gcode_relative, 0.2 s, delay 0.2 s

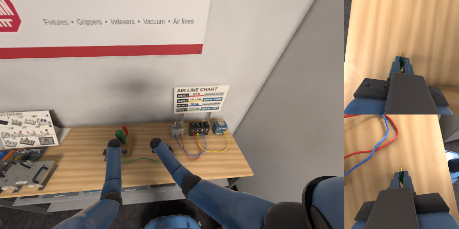R 508 -47 924, -3 -48 -88, -100 5 0, 14. L 536 429 927, 4 50 -86, 100 -7 1, 14. Base. Camera 114 -6 1747, 72 -6 -69, -8 -100 0

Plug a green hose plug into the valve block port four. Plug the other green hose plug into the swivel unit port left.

T1 G91 G1 X4.8 Y-12.3 Z11.2 A4.4 B-1.8 C10.3 S0.0
T2 G91 G1 X-3.5 Y-46.0 Z9.5 A-1.8 B-1.8 C-7.9 S0.0
